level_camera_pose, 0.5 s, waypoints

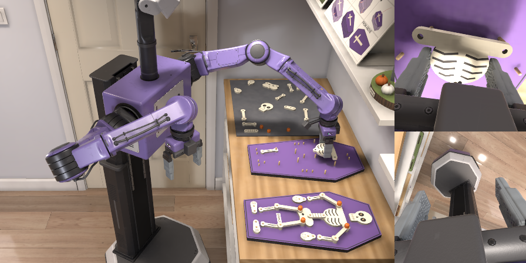R -50 860 997, 0 100 0, -78 0 -63, 94. L 505 1086 1370, 8 100 0, -4 0 -100, 78. Base. Camera 1146, -1 59 81, 100 1 0
R487715499500600500422500437094 L626772593508600500496500400078 B500500500

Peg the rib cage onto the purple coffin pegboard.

L627770592502600500498500400068
